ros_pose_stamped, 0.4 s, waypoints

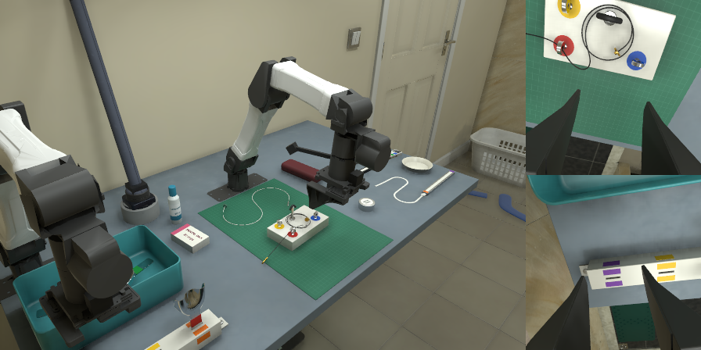R 395 -273 126, 1 -3 -100, -6 100 -3, 54. L 397 289 110, -6 -2 -100, -8 100 -1, 63. Camera 904 -356 617, -65 59 -48, 67 74 0
right_pose: {position: {x: 0.3949, y: -0.2732, z: 0.1264}, orientation: {x: -0.029, y: 1.000, z: -0.013, w: 0.003}}
right_gripper: {position: 0.0541}
left_pose: {position: {x: 0.3971, y: 0.2894, z: 0.1100}, orientation: {x: 0.042, y: -0.999, z: 0.006, w: 0.033}}
left_gripper: {position: 0.0630}

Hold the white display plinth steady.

right_pose: {position: {x: 0.3831, y: -0.1902, z: 0.1595}, orientation: {x: -0.103, y: 0.991, z: 0.019, w: 0.078}}
right_gripper: {position: 0.0461}
left_pose: {position: {x: 0.3975, y: 0.2819, z: 0.1115}, orientation: {x: 0.172, y: -0.984, z: 0.001, w: 0.042}}
left_gripper: {position: 0.0510}
